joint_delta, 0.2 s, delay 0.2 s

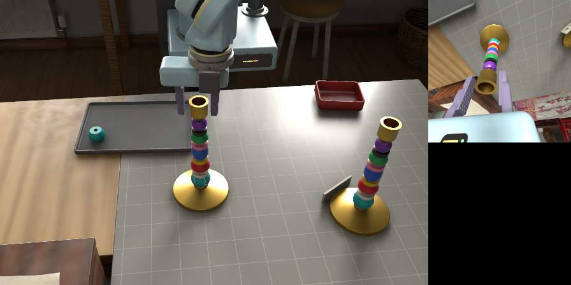R joints 3 49 0 49 -30 98 -25, 718 -37 212, 0 0 -100, 15 99 0, 44. Torso joints 449. Camera 1293 -91 656, -74 8 -67, 10 100 0

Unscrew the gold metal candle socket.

R471539388428569552960500
